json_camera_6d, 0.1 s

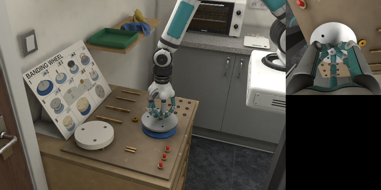R 69 77 1110, -2 87 49, -17 -48 86, 18, tips 0 -20 147, 16 -6 142, 9 11 146, -10 14 146, -21 -7 145. Base. Camera 1562, 2 -86 -51
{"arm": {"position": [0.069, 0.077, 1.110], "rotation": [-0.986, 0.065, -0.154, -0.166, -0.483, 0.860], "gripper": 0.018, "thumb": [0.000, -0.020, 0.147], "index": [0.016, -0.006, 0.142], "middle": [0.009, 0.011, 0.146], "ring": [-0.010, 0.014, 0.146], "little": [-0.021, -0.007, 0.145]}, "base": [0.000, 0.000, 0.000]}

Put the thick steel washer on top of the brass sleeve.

{"arm": {"position": [0.065, 0.077, 1.112], "rotation": [-0.986, 0.109, -0.128, -0.164, -0.454, 0.876], "gripper": 0.003, "thumb": [0.001, -0.008, 0.141], "index": [0.014, -0.006, 0.141], "middle": [0.007, 0.005, 0.143], "ring": [-0.008, 0.005, 0.141], "little": [-0.017, -0.007, 0.144]}, "base": [0.000, 0.000, 0.000]}
